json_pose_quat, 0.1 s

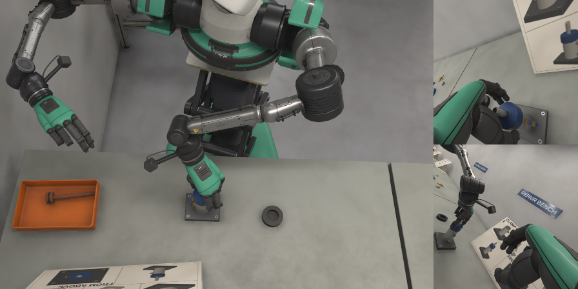R 525 -230 245, 29 50 -82, 38 72 57, 34, tips 15 22 124, 24 71 125, 6 71 126, -10 40 66, -22 39 59. L 516 74 109, 0 -2 -100, -53 -84 2, 56, tips 15 -11 124, 23 -82 125, 6 -83 125, -10 -40 66, -21 -39 60. Base. Camera 881 222 1163, -44 -13 -89, -31 95 1
{"right": {"position": [0.525, -0.230, 0.245], "rotation": [0.084, 0.233, 0.925, 0.289], "gripper": 0.034, "thumb": [0.015, 0.022, 0.124], "index": [0.024, 0.071, 0.125], "middle": [0.006, 0.071, 0.126], "ring": [-0.010, 0.040, 0.066], "little": [-0.022, 0.039, 0.059]}, "left": {"position": [0.516, 0.074, 0.109], "rotation": [0.011, 0.960, -0.279, 0.001], "gripper": 0.056, "thumb": [0.015, -0.011, 0.124], "index": [0.023, -0.082, 0.125], "middle": [0.006, -0.083, 0.125], "ring": [-0.010, -0.040, 0.066], "little": [-0.021, -0.039, 0.060]}, "base": [0.000, 0.000, 0.000]}

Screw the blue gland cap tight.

{"right": {"gripper": 0.035, "thumb": [0.015, 0.021, 0.124], "middle": [0.006, 0.072, 0.126], "little": [-0.021, 0.040, 0.058]}, "left": {"position": [0.515, 0.073, 0.108], "rotation": [0.009, 0.999, -0.033, -0.005], "middle": [0.006, -0.082, 0.125], "ring": [-0.010, -0.041, 0.065]}}
